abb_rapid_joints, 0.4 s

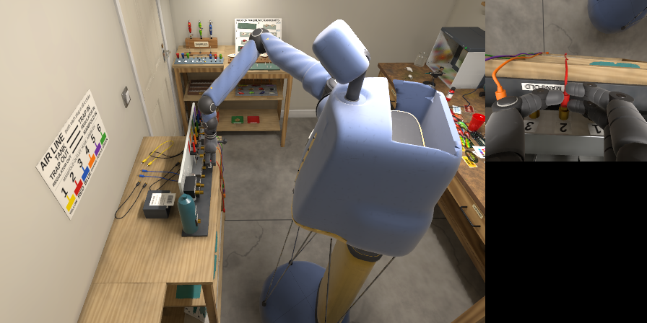R joints 96 46 -121 115 -62 -9 48, 656 -269 917, 4 2 -100, -30 96 0, 3, tips 0 -15 159, 15 8 160, -15 13 160. Torso joints 839. Base. Camera 143 859 2076, 21 -70 -69, -96 -28 0
MoveAbsJ [96.3,46.2,-121.4,115.0,-62.0,-9.2,48.5], vmax, fine, tool0;
g_MoveTo 2.9;
Set_thumb [0.0,-15.1,158.9];
Set_index [15.2,8.0,160.5];
Set_middle [-15.2,12.6,160.2];
Set_torso [839.3];
Set_base [0.0,0.0,0.0];

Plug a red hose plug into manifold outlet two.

MoveAbsJ [96.3,46.2,-121.4,115.1,-62.1,-9.2,48.5], vmax, fine, tool0;
g_MoveTo 24.9;
Set_thumb [0.0,-23.8,158.5];
Set_index [15.2,23.0,159.5];
Set_middle [-15.2,22.1,159.6];
